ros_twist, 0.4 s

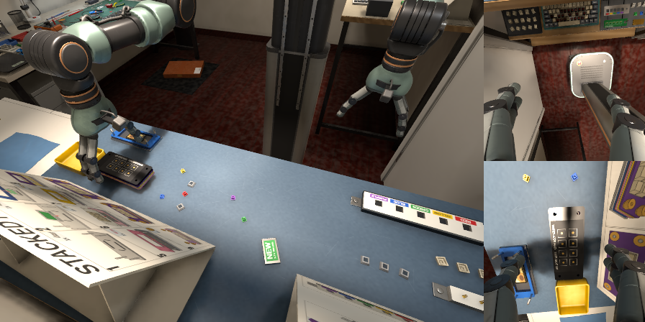R 511 -277 68, 2 0 -100, 100 -4 2, 122, tips 0 -70 146, 12 69 147, -12 69 147. L 174 264 62, -1 -1 -100, -13 -99 1, 126, tips 0 75 145, 12 -74 147, -12 -74 147. Base. Camera 757 152 471, -61 -27 -75, -37 93 -3

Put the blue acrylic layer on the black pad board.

right_twist: {linear: {x: -0.183, y: -0.101, z: 0.001}, angular: {x: -0.01, y: 0.00, z: 0.06}}
right_gripper: {position: 0.091}
right_thumb: {thumb_x: 0.000, thumb_y: 0.020, thumb_z: 0.001}
right_index: {index_x: 0.000, index_y: -0.034, index_z: 0.001}
right_middle: {middle_x: 0.000, middle_y: -0.034, middle_z: 0.001}
left_twist: {linear: {x: 0.000, y: 0.000, z: 0.000}, angular: {x: 0.00, y: 0.00, z: 0.00}}
left_gripper: {position: 0.126}
left_thumb: {thumb_x: 0.000, thumb_y: 0.000, thumb_z: 0.000}
left_index: {index_x: 0.000, index_y: 0.000, index_z: 0.000}
left_middle: {middle_x: 0.000, middle_y: 0.000, middle_z: 0.000}
cmd_vel: {linear: {x: 0.000, y: 0.000}, angular: {z: 0.000}}
